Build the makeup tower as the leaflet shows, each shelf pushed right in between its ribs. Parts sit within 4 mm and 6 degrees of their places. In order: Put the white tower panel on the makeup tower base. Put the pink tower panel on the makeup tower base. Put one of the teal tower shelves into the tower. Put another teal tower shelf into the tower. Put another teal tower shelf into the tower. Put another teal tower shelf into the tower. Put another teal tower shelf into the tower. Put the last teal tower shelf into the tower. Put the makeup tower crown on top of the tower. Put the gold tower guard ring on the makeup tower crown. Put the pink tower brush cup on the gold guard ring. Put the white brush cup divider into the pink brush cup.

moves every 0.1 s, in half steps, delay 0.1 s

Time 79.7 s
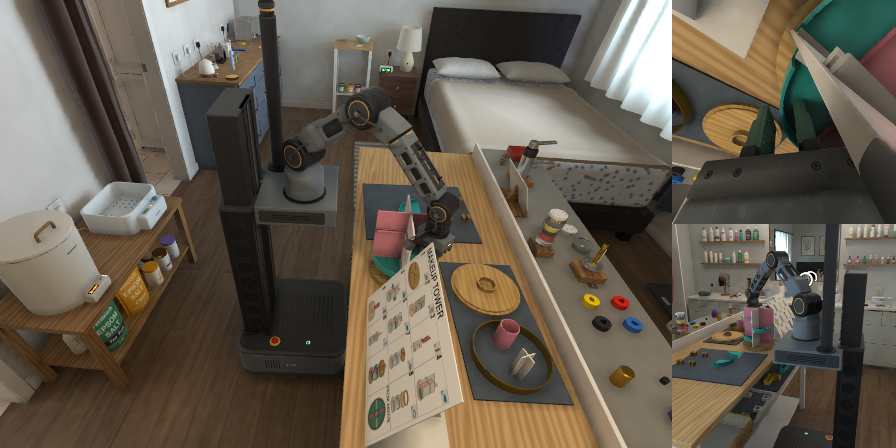C540 R580694443500600501436500577026e525593483

R511450495500494500500
R530462491500484500500
R554484483500470500500
R577508489500454500500
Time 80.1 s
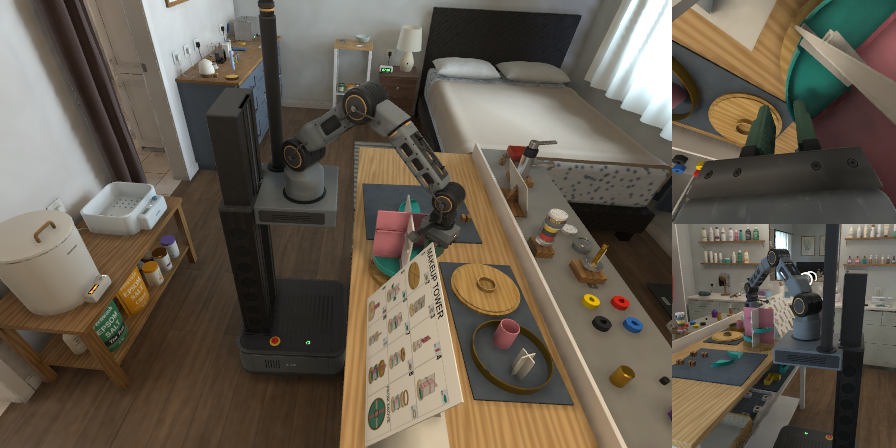C540 R582686442501600501432500574026e524592484

R591520500500442500500
R587522529500438500500
R569524562500436500500
R546526593498436499500
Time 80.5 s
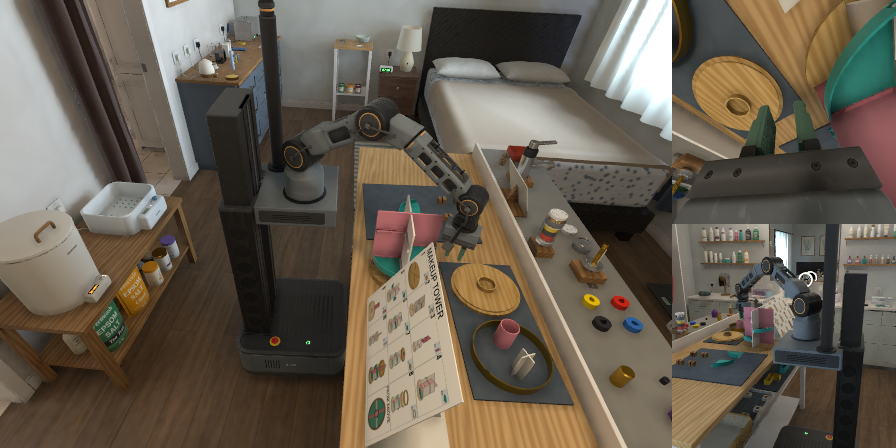C540 R601689445500600501408500538026e536604485

R527526611498436499500
R508524618500438500500
R494524618500442500500
R480524617501444498500
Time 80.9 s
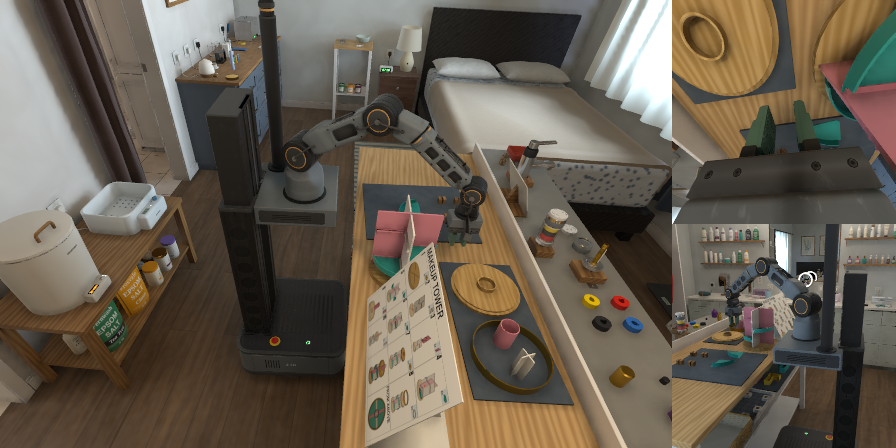C540 R606694465500600500400500499026e538601493

R472526615503444499500
R464526616502444501500
R461528613500446500500
R459530612500446500500
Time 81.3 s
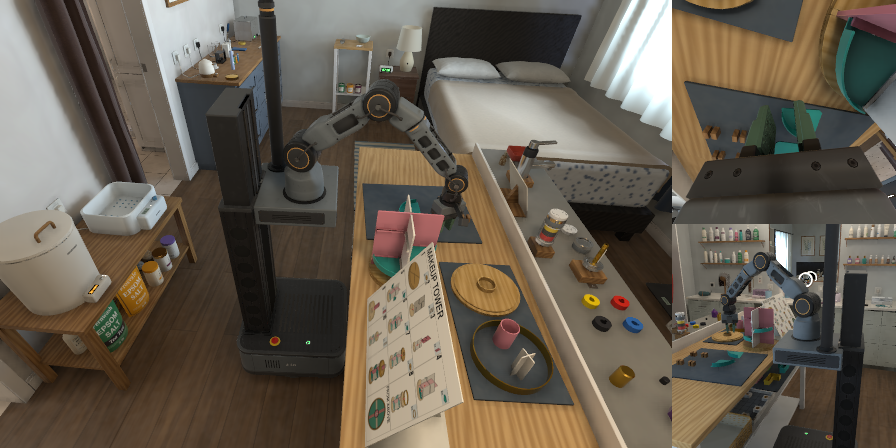C540 R600700489500600500409500459026e537595504

R460532611502448501500
R467534598502454501500
R473540578502462501500
R482544548500476500500
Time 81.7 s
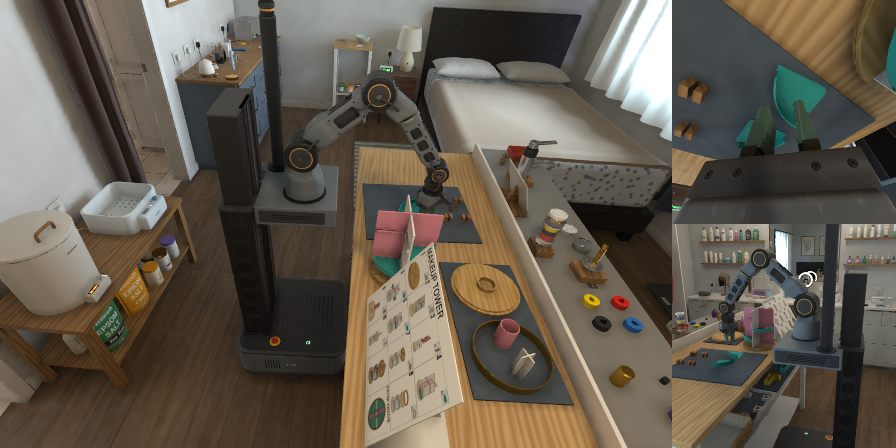C540 R592706511500600500430500429026e536592514

R492542523501488498500
R498532506
R500518500
R501506498
